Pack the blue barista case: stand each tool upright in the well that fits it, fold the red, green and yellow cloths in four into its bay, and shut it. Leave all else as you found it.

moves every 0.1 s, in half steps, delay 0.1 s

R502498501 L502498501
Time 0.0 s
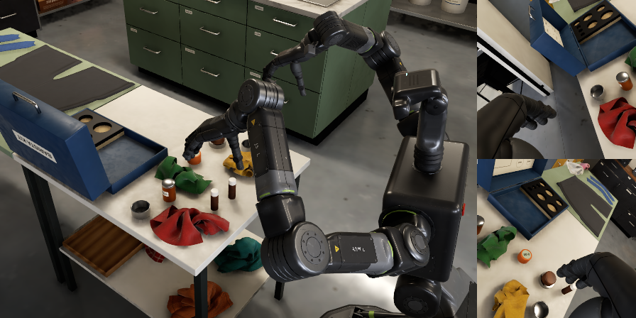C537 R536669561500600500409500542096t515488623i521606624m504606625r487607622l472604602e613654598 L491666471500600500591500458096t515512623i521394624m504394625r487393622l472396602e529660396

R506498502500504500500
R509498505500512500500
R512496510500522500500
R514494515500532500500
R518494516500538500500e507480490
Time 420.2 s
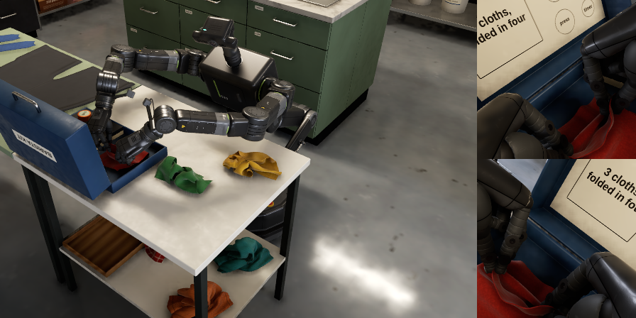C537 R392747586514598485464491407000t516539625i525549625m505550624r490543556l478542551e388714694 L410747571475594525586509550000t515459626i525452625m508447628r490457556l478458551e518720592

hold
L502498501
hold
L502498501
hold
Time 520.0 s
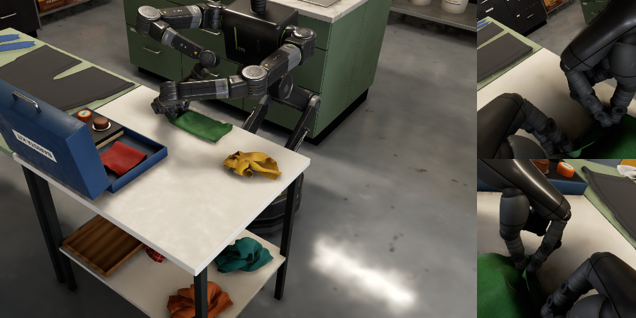C537 R450754667499597477400497492000t515540625i522546624m506551625r490543556l478542551e412685717 L439754652516596521562507422000t516460625i526451625m507447626r490460557l479460552e519705635

R514480496501498502500 L512480489500496500500i494511496r500499499
R514472494t502519493i498492497m500491496 L514474489500494500500r500498499l500499499
R514472494499498502500t501512496i499495498m500494497 L514470489500494500500t501483494i496508497m499509496
R514472494t501510496i500495498m499495497 L514472489500494500500t500488496i498506498m499506497
R514472494499500502500 L511472491502494501500
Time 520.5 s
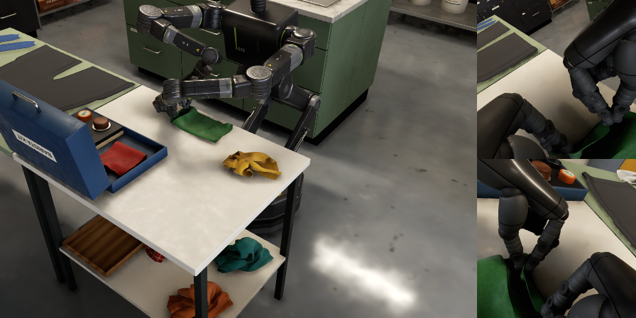C537 R452749666498597477400496491000t515540625i522547624m507551625r490543556l478542551e414682716 L441750650515596522565507424000t516460625i524450626m507447626r490458556l478458551e523703632

R512472493499498502500e513478491 L511474491502494501500
R512472493499498502500m500495498e514466494 L512472489
R512472493t501510497e519462493 L514472489499496502500
R514472494499500502500e517468492 L514470489499494502500
R514474494501498502500e517472492 L513476491500494500500
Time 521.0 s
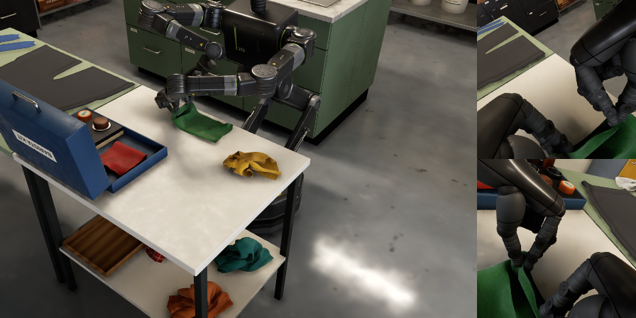C537 R455743664497597477401495490000t515540624i524545624m506550625r490543556l478542551e418675714 L444743647513596523568508427000t516461625i525450626m507447626r490457556l478458551e527700629

R512472493e516468496 L511474491502494501500
R510474495e515468498 L509476492502494501500
R509480496e515472498 L508480494500496500500e507486496
R507486498e513478500 L506486495
hold
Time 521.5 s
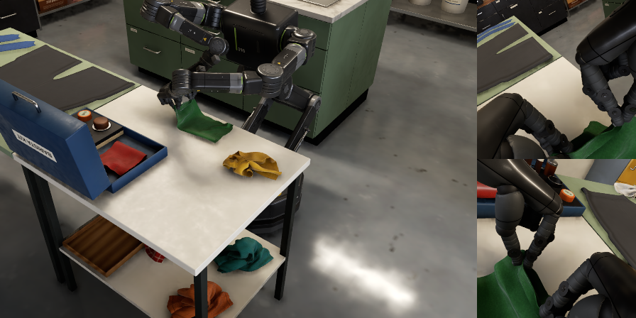C537 R458737662496597478401494489000t515540624i524545624m506550625r490543556l478542551e422668713 L446737644512596525572509431000t515461625i525450626m507447626r490457556l478458551e531697627

hold
hold
hold
hold
R503486497498494501500 L507486496500496500500
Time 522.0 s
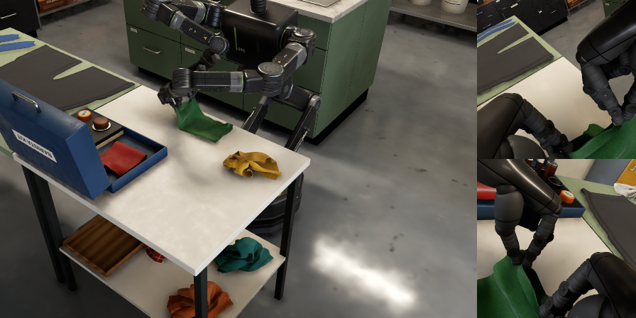C537 R458736662496597477401494489000t515540624i524545624m506550625r490543556l478542551e423666713 L446737644512596525572509431000t516461625i525450626m507447626r490457556l478458551e531697627

R505472489497490503500 L512472487501490502500
R509456484497486503500 L519454476501484502500
R512446479499484504500 L523444469501482502500
R511438476498482506500 L526438468501480502500
R511438476496480505500 L526438468503480503500e541470487
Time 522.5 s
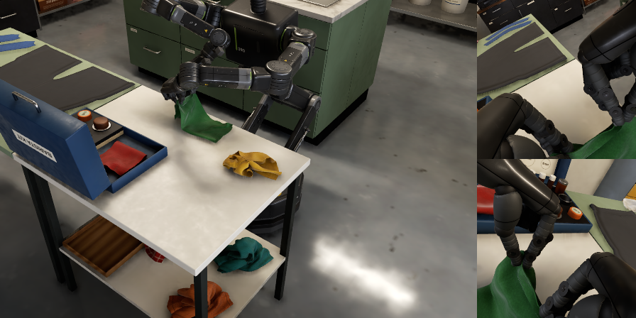C537 R460727658496597476403491479000t514540624i524545624m506550625r490543556l478542551e423662714 L450727638508596527579511440000t515461625i525450626m507447626r490457556l478458551e537693624

R509438478497480503500 L526438468503480503500
R509438478497480503500 L523438469501480502500
R500440477496478505500e500474523 L519442472501478502500
R492442479496476505500 L510442472503474505500
R476442481496472505500 L503442476502470507500
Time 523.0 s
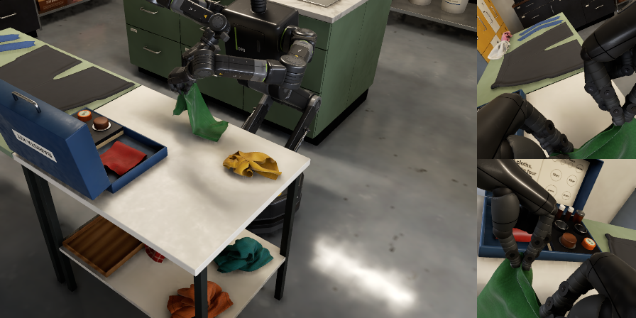C537 R461712651497596472409486462000t514539624i524545624m506550625r490543556l478542551e424655719 L455712630500596529589514456000t515461625i525450626m507447626r490457556l478458551e548686621

R466444482494470505500 L495442480502468507500
R461444483494468507500 L490444483500468506500e525468501
R461446484494468507500 L489446482500468508500e520464502
R459444482494468507500 L491444481500466508500
R461444483494468505500 L493444481502466509500
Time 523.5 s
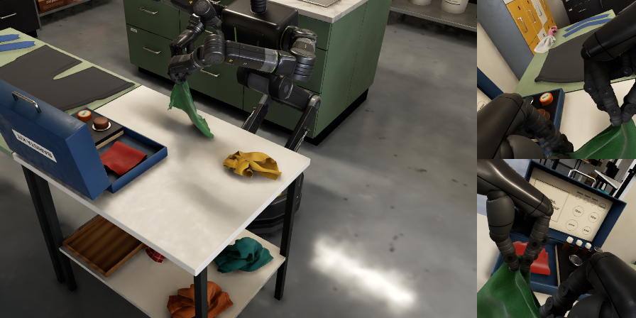C537 R453698646500595468423480439000t514539624i524545624m506550625r490543556l478542551e416654731 L453698624485595528596520482000t515461625i525450626m507447626r490457556l478458551e555679621

R462446481494468507500 L493444481502466509500
R462450481494468507500 L490450483502468507500
R458460479494468505500e477516535 L486460485500468508500
R454474478493470504500 L481474488497466510500
R452484478491470504500t502513495i498496498m499494497 L478484489495466509500
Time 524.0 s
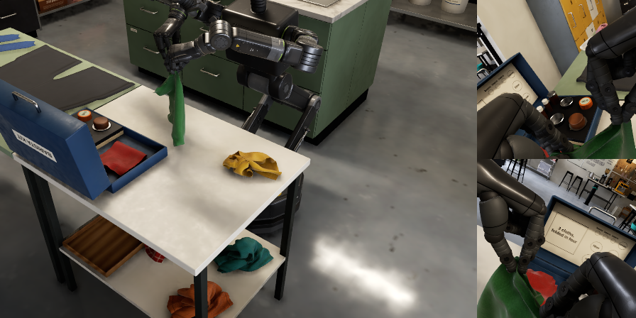C537 R443686640505594465444474421000t514539624i524545624m506550625r490543556l478542551e410657741 L449686619471593523596527511000t515461625i525450626m507447626r490457556l478458551e560672622

R453490476489470503500t503515495i498495498 L478488491495466509500
R453488476489472503500t503517494i498495498m499492496 L478488491495468509500e500460515
R453488476488472505500t503515495m500493497 L477488493495468509500
R453488476490470505500t502510497i499498499m500495498 L478486491495468509500
R453488474491470504500 L478488491497468510500
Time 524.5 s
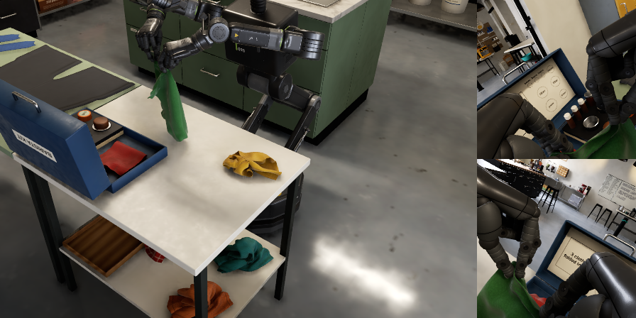C537 R430683633512590459467465412000t514540624i524544624m506550625r490543556l478542551e404666746 L443683616459591509586535537000t515461625i525450626m507447626r490457556l478458551e561663625

R453488474491472504500e493528490 L478488491497468510500
R453488474489474503500t503513496i498497499m500494497e493526488 L478488491497468510500
R462490481491478504500t503515494i498496498m500493496 L481490494495472509500
R473494486493482504500t503518493i498495497m499492495 L487494496496480507500
R490494493t503515495i498495498m499493496 L494492498499488504500
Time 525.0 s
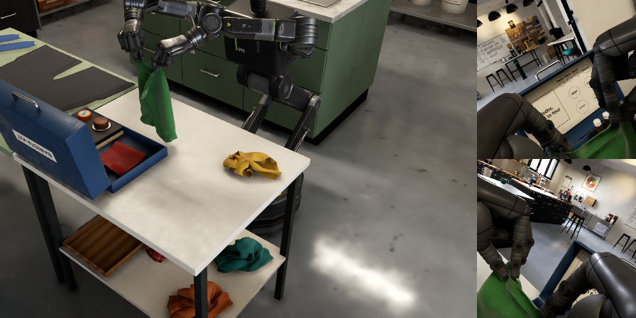C537 R419681626520588456488457410000t514540624i523545624m507550626r490543556l478542551e402673744 L436681613452587494571543556000t515461625i525450626m507447626r490457556l478458551e557654630

R499496498t502510497i498497499m499495498
hold
Rm499494497
hold
hold
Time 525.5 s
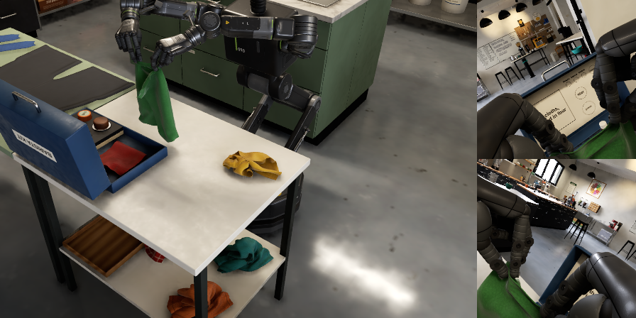C537 R418680625520587455491456411000t514541624i523547624m506550626r490543556l478542551e402675743 L436681613451587492568544559000t515461625i525450626m507447626r490457556l478458551e556653631

hold
hold
B502500500
B510501500
B524503500
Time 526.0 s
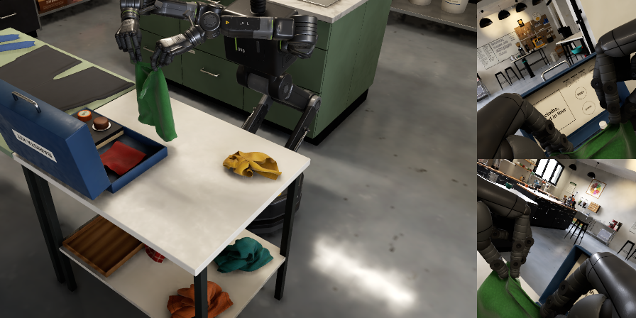C537 R418680625520587455491456411000t514541624i523546624m506550626r490543556l478542551e402675742 L436680612451587492568544558000t515461625i525450626m507447626r490457556l478458551e556653631

B536505500
B542506500
B540506500
B532505500
B516502500
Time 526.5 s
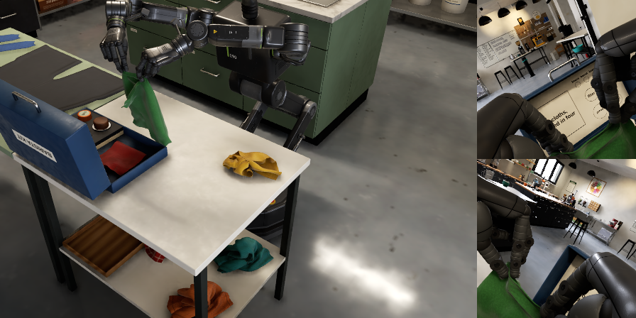C537 R408682607520587456491457410000t514541624i523546624m506550626r490543556l478542551e394675727 L426682594451587493568543559000t515461625i525450626m507447626r490457556l478458551e547653615

hold
hold
hold
hold
hold
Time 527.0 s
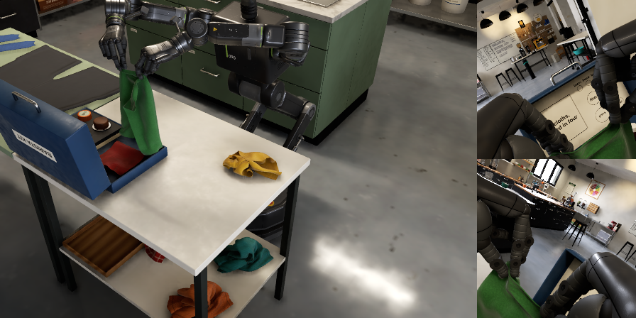C537 R409680608519587455491456411000t514541624i523546624m506550626r490543556l478542551e392674725 L426680595451587492568544558000t515461625i525450626m507447626r490457556l478458551e546653612

hold
hold
hold
hold
hold
